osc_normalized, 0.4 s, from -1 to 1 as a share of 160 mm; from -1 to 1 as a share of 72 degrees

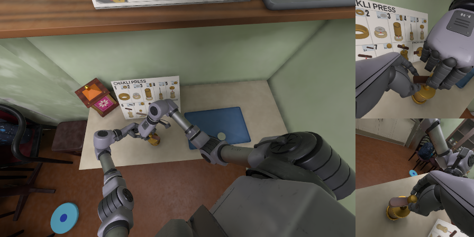R 444 -46 173, -1 0 -100, 8 100 -1, 19, tips 14 30 124, 22 65 125, 5 64 125, -12 41 57, -27 39 52. L 487 -20 149, -62 -36 -70, -61 78 14, 6, tips 14 -32 124, 22 -62 125, 5 -45 63, -12 -43 56, -28 -40 51. Base. Camera 201 -38 913, 26 -25 -93, -68 -73 0

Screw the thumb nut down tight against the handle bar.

[-0.002, 0.002, 0.000, 0.002, -0.001, -0.474, 0.88, -0.010, -0.056, 0.018, 0.000, 0.023, 0.005, 0.000, 0.031, 0.012, -0.001, 0.006, -0.004, -0.002, 0.006, -0.008, 0.000, 0.000, 0.000, 0.000, 0.000, 0.000, 1.00, 0.000, 0.000, 0.000, 0.000, 0.000, 0.000, 0.000, 0.000, 0.000, 0.000, 0.000, 0.000, 0.000, 0.000, 0.000, 0.000, 0.000, 0.000]
